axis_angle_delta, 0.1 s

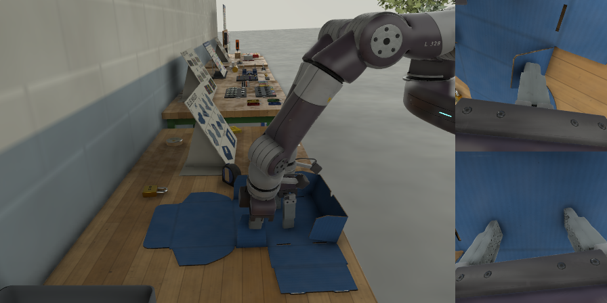R 503 1 15, 0 0 -100, -19 98 0, 92. L 582 123 63, 10 -41 -91, -3 91 -41, 0. Base. Camera 629 848 505, 1 -94 -34, -100 0 -4

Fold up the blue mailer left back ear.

right position: 0.0 -0.1 -0.9; rotation: 0.95 -0.32 0.08 0.3; gripper: 9.4
left position: 1.0 -2.7 -2.2; rotation: -0.95 -0.31 0.08 6.0; gripper: 0.0
base: 0.0 0.0 0.0
